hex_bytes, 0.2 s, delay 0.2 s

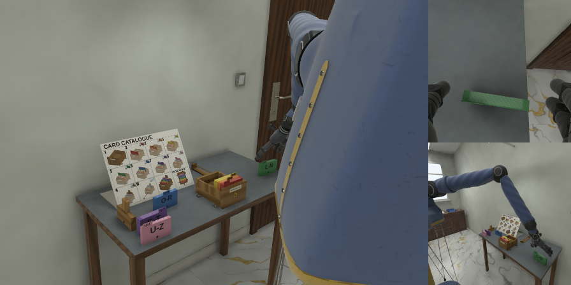R 331 662 1736, -30 86 42, 75 -6 66, 147, tips 0 -86 177, 15 84 178, -15 83 179. Base. Camera 788, 2 33 94, 100 -5 0

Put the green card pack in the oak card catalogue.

7857F28B180080080008B800800800800800800800800800800800800
